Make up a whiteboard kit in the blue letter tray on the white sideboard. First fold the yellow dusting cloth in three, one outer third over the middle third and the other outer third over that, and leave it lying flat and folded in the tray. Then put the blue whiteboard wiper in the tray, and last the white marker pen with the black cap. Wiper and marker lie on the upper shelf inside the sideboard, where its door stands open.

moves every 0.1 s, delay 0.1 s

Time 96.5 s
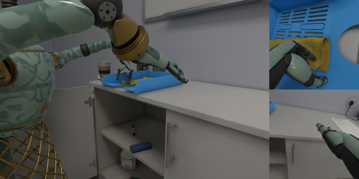C512 R504517345490584553597497524024t547587563i523620581m504627588e434498306 L481535471460592497409460492030t512490604i512432605m505463562e427495493

hold
L496491500i501500500
L493481500499500501500
L487476498
L481475495
L475474494
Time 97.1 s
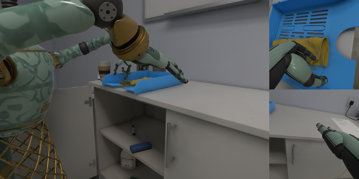C512 R504517345490584553597497524024t547587563i523620581m504627588e434498306 L476525470459591496409459493029t512490604i513432605m505463562e424492493

L475475494e493497502
L484485496
L494496499
hold
hold
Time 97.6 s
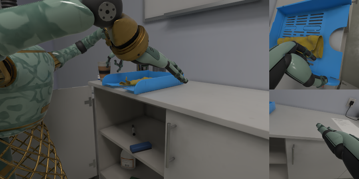C512 R504517345490584553597497524024t547587563i523620581m504627588e435498306 L469518469459591496409459493029t512490604i513432605m505463562e422491494

L513502499
L527505498
L531509498501501500500
L529510499
L522512500
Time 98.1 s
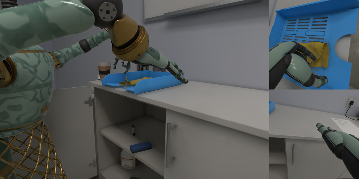C512 R504517345490584553597497524024t547587563i523620581m504627588e435498306 L482521468458591497409458493029t512490604i513432605m505463562e430489488

L513514501
L502515502
L493514503
L488511504
L486507504
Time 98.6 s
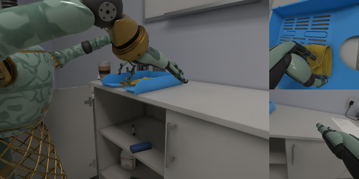C512 R504517345490584553597497524024t547587563i523620581m504627588e434498306 L483529469459591497409459493029t512490604i513432605m505463562e430492490

L487505504
L488505503
L489505503
L490505503
L491506502
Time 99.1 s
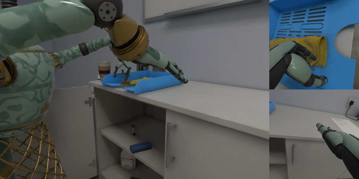C512 R504517345490584553597497524024t547587563i523620581m504627588e434498306 L477532471459591497409459493029t512490604i513432605m505463562e424495494

L493507502
L495507502
L496507501
hold
L498502500
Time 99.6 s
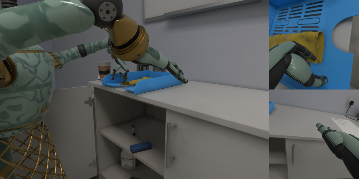C512 R504517345490584553597497524024t547587563i523620581m504627588e435498306 L475535472459591497409459493029t512490604i513433605m505463562e422496495

Li499499500
hold
L499500501i499498500
L497494501500499500500
L494486500
L488478497i500499500e499497500
L483474494i501500500
